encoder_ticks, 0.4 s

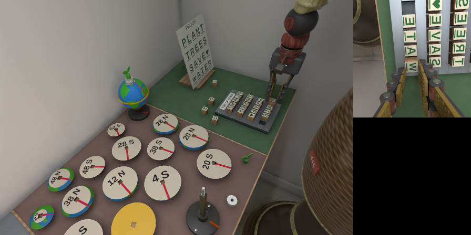R joints 56 10 65 95 2 10 54, 249 -319 62, 1 0 -100, 93 -38 1, 21. Torso joints 370. Base. Camera 438 338 602, 21 -66 -72, -97 -21 -8
2684,2160,2782,3127,2070,2167,2668,21,370,0,0,2048

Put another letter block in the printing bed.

2682,2181,2794,3112,2072,2143,2668,36,370,0,0,2048
